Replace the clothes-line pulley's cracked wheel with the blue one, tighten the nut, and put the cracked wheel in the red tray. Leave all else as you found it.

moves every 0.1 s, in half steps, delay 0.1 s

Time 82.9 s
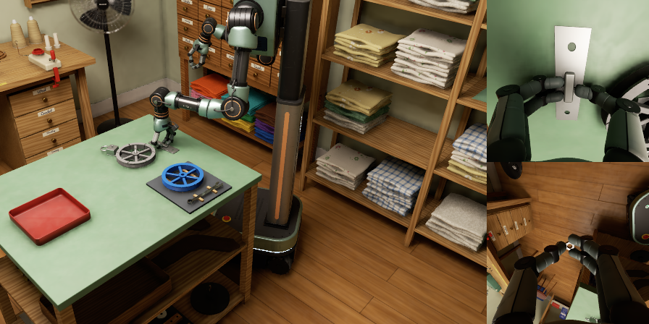C534 R447737826464593510579536450002t500489645i512509647m488508646e541712810 L426771679500600501444501417015t500518629i512486631m488486631e503710658

Lt500523507i500475510m500475510
Lt500534515i500473516m500474516
Lt500535513i500471513m500473513
Lt500538506i500463508m500465508
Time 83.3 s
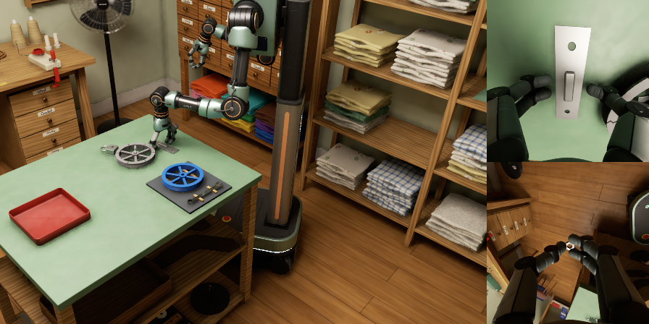C534 R447737826464593510579536450002t500489645i512509647m488508646e541712810 L425770679500600501444500417056t500539637i512467638m488466638e502710657

Lt500543495i500456499m500458499
Lt500525496i500459496m500462496
Lt500514495i500467493m500483496
Lt500502500m500502501
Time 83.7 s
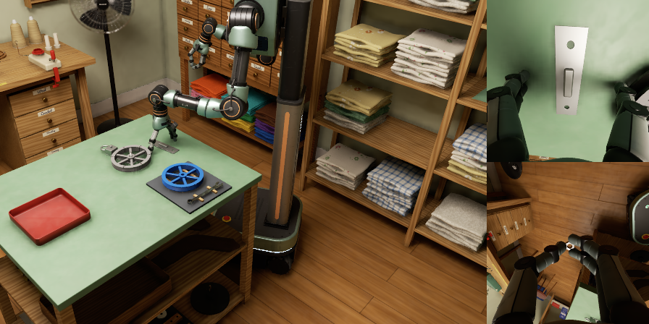C534 R447738826464593510579536450002t500489645i512509647m488508646e541712810 L425769678501600502444503417126t500585641i512424646m488422645e501710656

Lt500498501m500508503
Lt500495503i500502501m500510504
L503510498t500492505i500505503m500511504
L504508499t500489506i500508504m500513505
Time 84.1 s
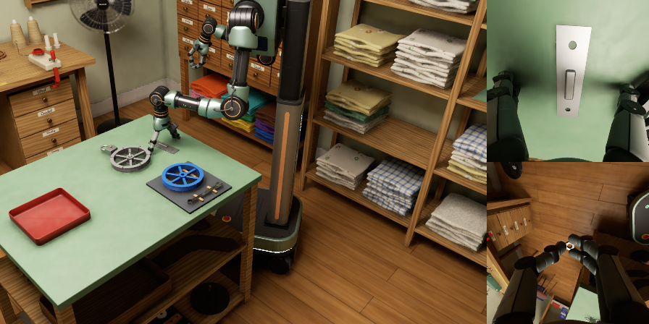C534 R447737826464593510579536450002t500489645i512509647m488508646e541712810 L426770679500600502444501417126t500588639i512413641m488418643e502710657

L504502499497500500500t500487507i500508504m500515506
L503492498t500485507i500509504m500516506
L502478496t500485506i500511504m500515505
L502462496t500488505m500511504
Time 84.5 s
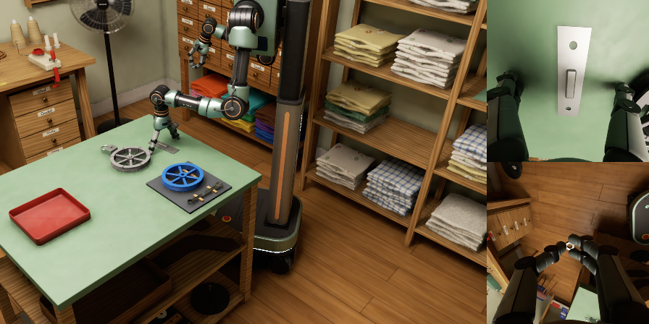C534 R447737826464593510579536450002t500489645i512509647m488508646e541712810 L426769679500600501444501417126t500580644i512420644m488425646e502710657

L502446499t500496501i500504501m500501501
L503432500t500503498m500494498
L503424500m500493498
L498432497498486501500t500504498i500499500m500494498
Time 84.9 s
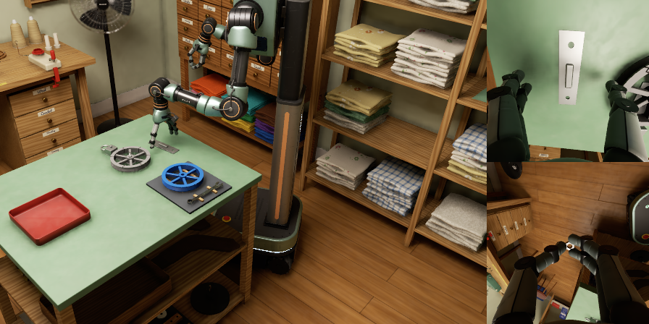C534 R447737826464593510579536450002t500489645i512509647m488508646e541712810 L426759679500600500444500417123t500570647i512427647m488432649e501709654

L493444493500464503500
L489464488501440504500
L487482485499424506500
L484492482500414507500
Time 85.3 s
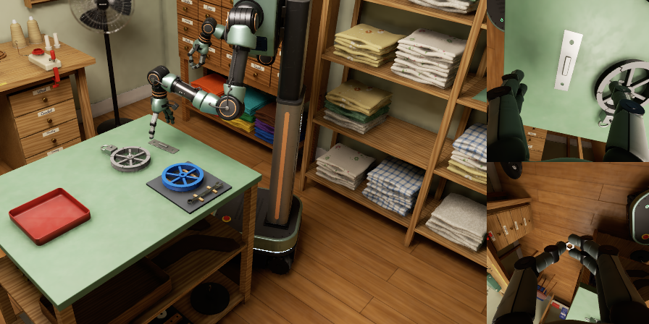C534 R447737826464593510579536450002t500489645i512509647m488508646e541712810 L424747677498600500465499406126t500574645i512426647m488427647e498706649

L484496482501410509500
L484498482501410509500
L483498483503408510500
L482496481505410511500
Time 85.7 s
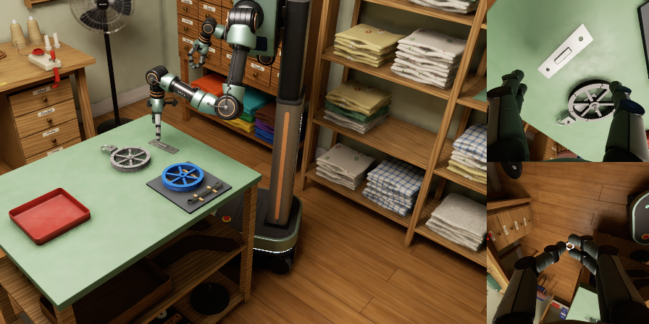C534 R447737826464593510579536450002t500489645i512509647m488508646e541712810 L421746673494600497527499404126t500574645i512426647m488427647e497705646

L484496482505410511500
L484498482505410511500
L483498483508408511500
L483498483509410513500
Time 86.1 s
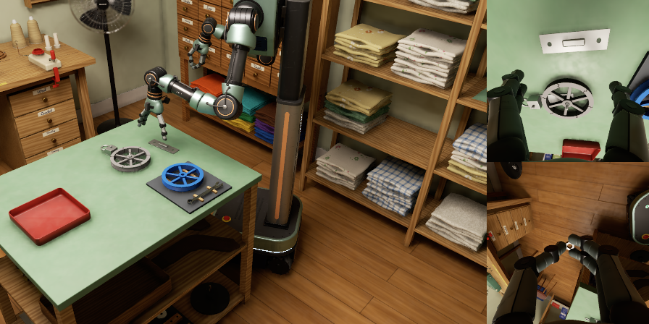C534 R447737826464593510579536450002t500489645i512509647m488508646e541712810 L417746670488599495580506440126t500574645i512426647m488427647e496703643

L484500482509412513500
L484502482512410513500
L484502482513410515500
L483502483513410515500
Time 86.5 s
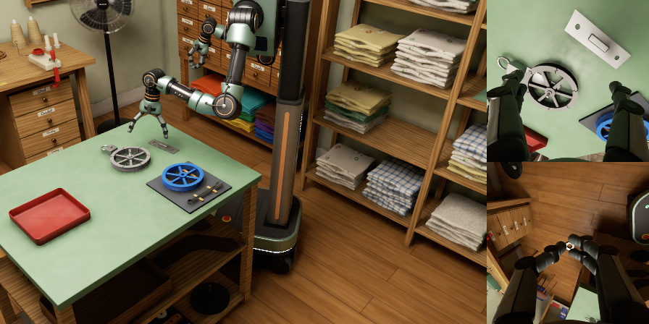C534 R447737826464593510579536450002t500489645i512509647m488508646e541712810 L413746666484598493599517501126t500574645i512426647m488427647e495702641

L484502482513410515500
L483502483516412515500
L484504482516414515500
L484504482519412516500
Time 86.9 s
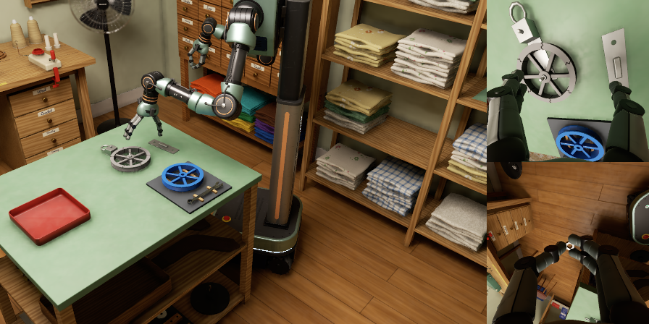C534 R447737826464593510579536450002t500489645i512509647m488508646e541712810 L408747662478597490576523561126t500574645i512426647m488427647e495701639

L483504483520412518500
L484504485520412518500
L485506483520414518500
L485506483520418518500
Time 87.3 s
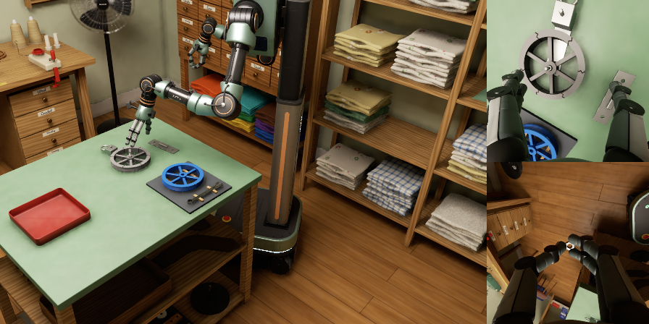C534 R447737826464593510579536450002t500489645i512509647m488508646e541712810 L405748658474596489523518596126t500574645i512426647m488427647e494700638

L487504485519428516500
L489504488517442513500
L493502490513456511500
L496500495507474507500
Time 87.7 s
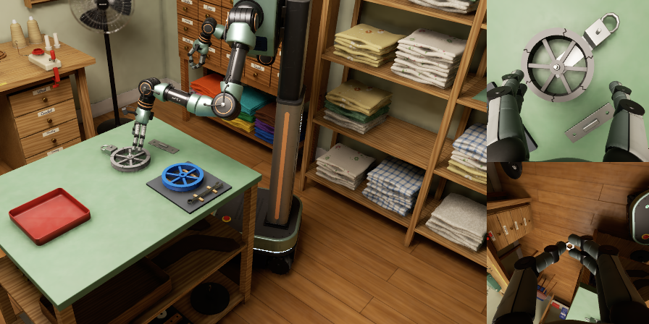C534 R447737826464593510579536450002t500489645i512509647m488508646e541712810 L401750655470594487470504595126t500574645i512426647m488427647e494699637

hold
hold
hold
Lt500502499i500498499m500497499
Lt500510495i500490495m500489495
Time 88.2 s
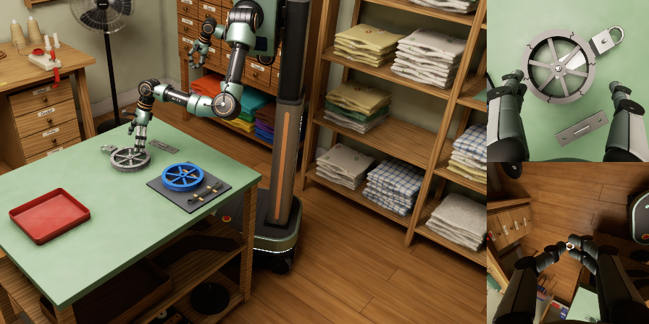C534 R447737826464593510579536450002t500489645i512509647m488508646e541712810 L401750654469594486459500591126t500574645i512426647m488427647e494699637

Lt500520488i500480489m500480489
Lt500524483i500476484m500476484
Lt500518485i500480486m500481486
Lt500510490
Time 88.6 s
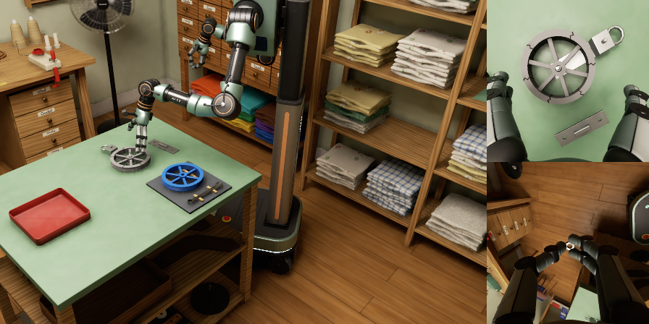C534 R447737826464593510579536450002t500489645i512509647m488508646e541712810 L401750654469594486459500591126t500595632i512406635m488406635e494699637

hold
hold
L500500497t500500501i500501500m500501501
L493506483500510500500t500499501
L484514467500518503500t500495504i500504503m500504503
